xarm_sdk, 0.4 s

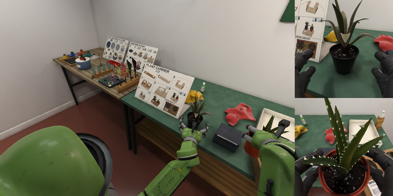R 653 -48 1100, 86 7 -50, 8 -100 0, 74, tips 18 -45 147, 18 45 146, -18 49 146, -18 -48 146. L 666 223 964, 93 32 -20, 33 -94 0, 116, tips 18 66 147, 18 -66 147, -18 -66 147, -18 66 147. Base. Head 42 36. Camera 97 59 1531, 60 54 -58, 67 -74 0
right.set_servo_cartesian([652.9, -48.1, 1100.1, -180.0, -60.0, 4.5])
right.set_gripper_position(502)
right.move_thumb(18.5, -45.2, 146.5)
right.move_index(18.4, 45.2, 146.5)
right.move_middle(-18.4, 48.7, 146.4)
right.move_ring(-18.4, -48.5, 146.4)
left.set_servo_cartesian([665.6, 222.8, 964.5, 179.7, -78.3, 19.5])
left.set_gripper_position(781)
left.move_thumb(18.0, 66.0, 146.9)
left.move_index(18.4, -65.9, 146.7)
left.move_middle(-18.4, -65.8, 146.9)
left.move_ring(-18.4, 65.9, 146.6)
base.move(0.0, 0.0, 0.0)
head.move(42.1, 35.7)

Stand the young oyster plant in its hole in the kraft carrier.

right.set_servo_cartesian([653.5, -48.0, 1100.2, -180.0, -60.0, 4.5])
right.move_thumb(18.5, -45.0, 146.5)
right.move_index(18.4, 45.7, 147.1)
right.move_middle(-18.4, 7.2, 138.4)
right.move_ring(-18.4, -7.1, 138.4)
left.set_servo_cartesian([721.2, 239.9, 953.1, 179.4, -78.3, 19.7])
left.set_gripper_position(735)
left.move_thumb(18.5, 62.0, 147.5)
left.move_index(18.4, -57.2, 147.7)
left.move_middle(-18.4, -58.5, 147.9)
left.move_ring(-18.4, 57.2, 147.7)
base.move(0.1, 0.0, 0.0)
